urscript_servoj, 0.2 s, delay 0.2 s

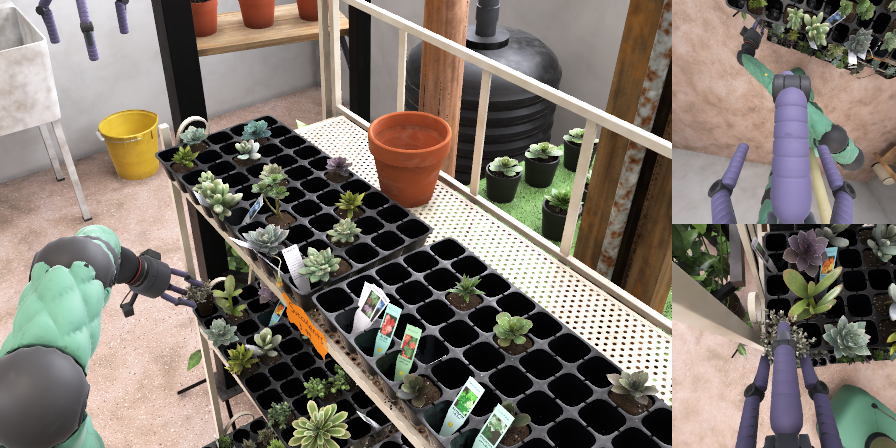R joints -14 87 34 18 -81 56 86, 714 -46 133, 47 -50 -73, -39 -86 34, 43. L joints -42 48 -13 44 -16 113 37, 489 -81 824, 0 0 -100, 0 -100 0, 102. Torso joints 348. Camera -423 -633 1227, 79 17 -59, 19 -98 -2
servoj([-0.2518, 1.5118, 0.5919, 0.3206, -1.4152, 0.9692, 1.4967]) # right
rq_move(148) # right
servoj([-0.7359, 0.8370, -0.2190, 0.7693, -0.2826, 1.9793, 0.6525]) # left
rq_move(0) # left
set_torso([0.348])

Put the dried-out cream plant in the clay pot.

servoj([-0.3162, 1.1474, 0.8795, 0.4979, -1.4161, 1.0108, 1.6307]) # right
rq_move(164) # right
servoj([-0.7360, 0.8357, -0.2188, 0.7711, -0.2826, 1.9783, 0.6528]) # left
